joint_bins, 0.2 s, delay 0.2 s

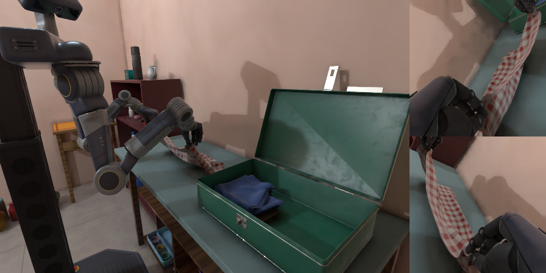R joints 63 21 -41 111 60 -92 -44, 443 -221 168, 19 19 -96, 68 68 27, 0, tips 16 47 122, 26 53 125, 4 54 125, -13 47 122, -28 50 109. L joints 24 11 -12 118 43 -91 -40, 440 144 168, 19 -18 -96, -69 67 -27, 0, tips 15 -51 120, 23 -54 124, 3 -53 124, -13 -50 121, -28 -52 109. Torso joints 591. Base. Camera 5 -975 450, 54 79 -28, 82 -57 -3

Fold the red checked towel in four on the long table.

139 109 129 137 119 116 112 0 128 128 128 128 128 128 128 128 128 128 128 128 128 128 128 131 110 130 137 126 128 117 1 128 128 128 128 128 128 128 128 128 128 128 128 128 128 128 128 128 128 128
